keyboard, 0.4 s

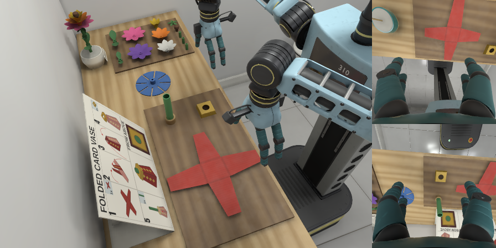R 39 623 805, 0 100 0, 38 0 -92, 112, tips 19 -66 131, 19 66 131, -19 66 131, -19 -66 131. L 128 560 396, 0 100 0, -38 0 92, 112, tips 19 66 131, 19 -66 131, -19 -66 131, -19 66 131. Base. Camera 882, -6 78 62, 100 7 0

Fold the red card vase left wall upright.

B 53 40 -3.8
